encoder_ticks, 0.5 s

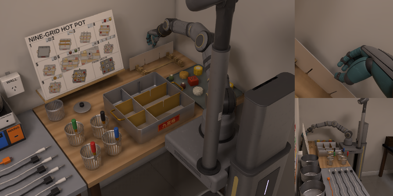R joints 33 55 32 57 -11 27 -19, 707 -139 126, 20 1 -98, 98 5 20, 13, tips 13 26 104, 20 52 105, 5 52 105. Torso joints 519. Base. Camera -680 834 1109, 65 -44 -62, -58 -81 -3
2425,2678,2407,2693,1918,2353,1828,13,13,26,104,20,52,105,5,52,105,519,0,0,2048

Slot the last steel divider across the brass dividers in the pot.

2398,2699,2375,2648,1912,2352,1862,14,13,26,104,20,52,105,5,52,105,519,0,0,2048
